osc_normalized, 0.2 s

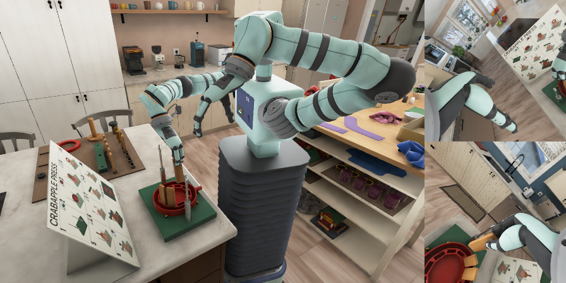R 393 238 235, -4 -2 -100, -30 95 -1, 5, tips 13 31 105, 18 49 105, 4 48 105. L 311 393 422, 0 0 -100, -91 -42 0, 81, tips 13 10 103, 18 -89 104, 3 -90 105. Base. Camera 433 847 644, -22 -84 -49, -97 24 1

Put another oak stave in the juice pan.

[-0.019, 0.029, -0.160, 0.007, 0.002, 0.095, 1.00, 0.000, 0.000, 0.000, 0.000, 0.000, 0.000, 0.000, 0.000, 0.000, 0.000, 0.000, 0.000, 0.000, 0.000, 0.000, -1.00, 0.000, 0.000, 0.000, 0.000, 0.000, 0.000, 0.000, 0.000, 0.000, 0.000, 0.000, 0.000]
